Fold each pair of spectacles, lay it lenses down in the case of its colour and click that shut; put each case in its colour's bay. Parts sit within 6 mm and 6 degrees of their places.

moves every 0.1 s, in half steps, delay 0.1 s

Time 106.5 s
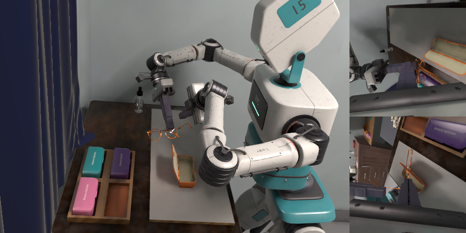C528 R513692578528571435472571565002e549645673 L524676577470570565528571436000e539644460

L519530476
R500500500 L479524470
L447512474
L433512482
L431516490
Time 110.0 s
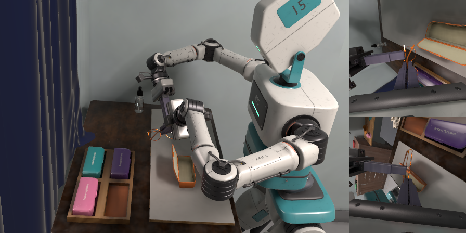C528 R513692578528571435472571565002e549645673 L506691573471570565528571435004e541653456

hold
hold
hold
R498492508
R491478521
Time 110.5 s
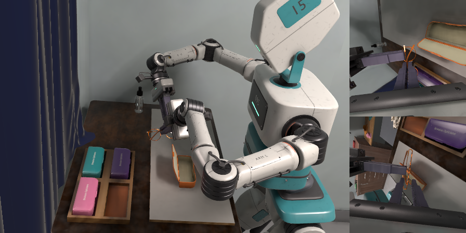C528 R513691579528571435472571565024e549645673 L506691573471570565528571435004e541653456

R487466530 L508502498498496496500
R486464533 L521506493497492490500
R486478533 L532510487493482479500
R483506535 L534512483485470465500
R477528540 L534514483479456454500e476460543
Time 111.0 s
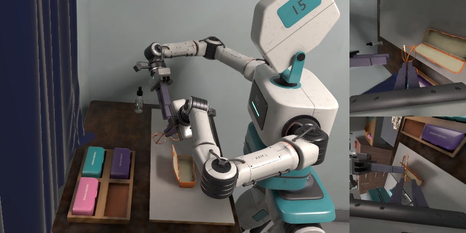C528 R508685588528571435472571565024e551643674 L512693570474579556548561437004e540651459

R474540548e504512503 L535518481474442448500
R473538547e503508501 L536520478468432447500
R478530539 L536520478464426451500
R487522526 L534522479464428460500
R494510510 L531524481466436471500
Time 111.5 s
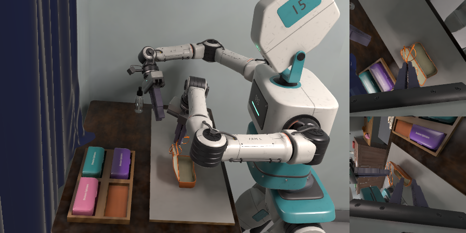C528 R502694599528570435472571565024e551646675 L521698565491597522594516470004e534641474

L525526484471448480500
L521528488479462487500
L518534490487478493500
L515544494495490498500
L510550497
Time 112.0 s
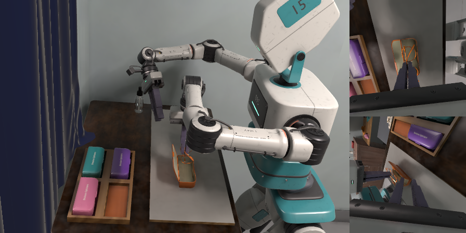C528 R502694599528571435472571565024e551646674 L528708562501600499600499506004e531641487

L504554500
L502542499
L500520500
hold
hold
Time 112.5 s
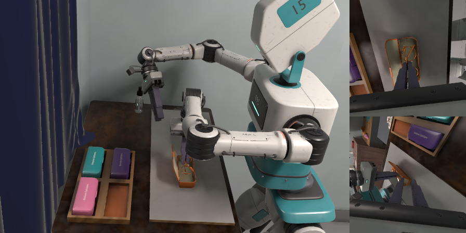C528 R502694599528571435472571565024e551646674 L528716562501600499600499506004e531645487

L500516500
L503532501501500502500
L503536501
L500532500
L500526500
